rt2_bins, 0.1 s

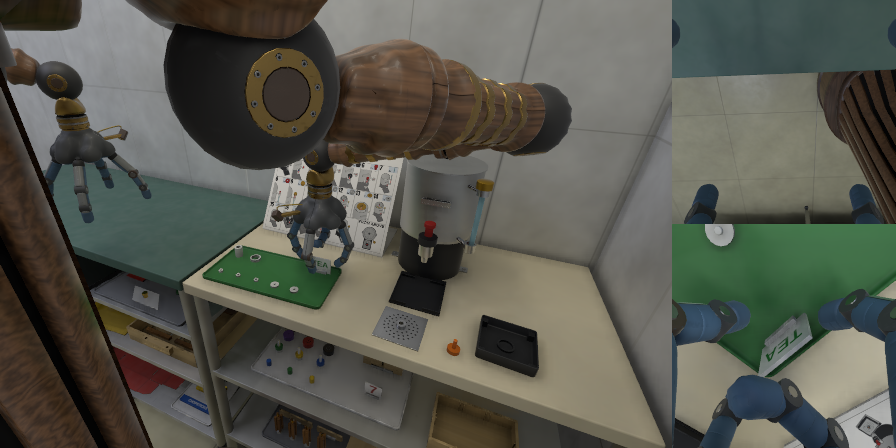R 529 -81 54, 0 0 -100, 100 5 0, 5, tips 0 -50 179, 50 0 179, 0 -25 115, -50 0 179. L 355 475 188, 1 0 -100, 68 -74 0, 195, tips 0 110 179, 110 0 179, 0 -110 179, -110 0 179. Base. Camera -147 -403 548, 82 34 -46, 39 -92 2

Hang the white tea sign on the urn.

0 128 128 128 128 128 128 249 128 128 128 128 128 128 128 128 128 128 128 128 128 128 128 128 128 128 0 128 128 128 128 128 128 128 128 128 128 128 128 128 128 128
